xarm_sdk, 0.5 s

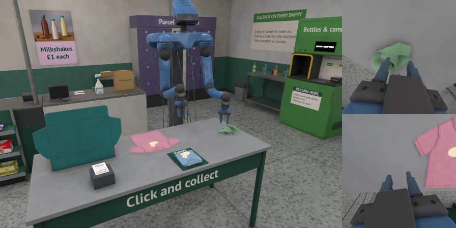R 398 -220 172, 14 0 -99, 17 -98 2, 40. L 540 125 94, 4 -1 -100, -86 -51 -3, 48. Base. Camera 1965 -1092 830, -84 42 -34, 44 90 -1
right.set_servo_cartesian([397.9, -219.9, 172.0, 178.6, -7.8, 10.2])
right.set_gripper_position(362)
left.set_servo_cartesian([540.4, 125.3, 94.0, -178.4, -1.8, -59.3])
left.set_gripper_position(438)
base.move(0.0, 0.0, 0.0)

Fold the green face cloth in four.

right.set_servo_cartesian([398.0, -220.0, 172.0, 178.6, -7.8, 10.2])
left.set_servo_cartesian([535.4, 112.7, 79.4, -178.8, -0.3, -77.8])
left.set_gripper_position(348)
base.move(0.0, -0.2, 0.0)
